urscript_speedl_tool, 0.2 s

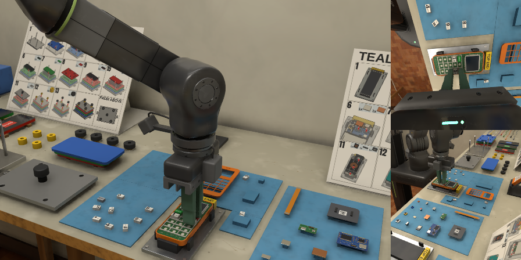R -1 407 579, 0 100 0, 44 0 90, 13. Camera 454, 0 40 92, 100 -1 0

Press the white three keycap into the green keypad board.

speedl(in_tool([0.002, -0.019, -0.017, 0.00, 0.00, 0.00]), a=5)
rq_move(225)
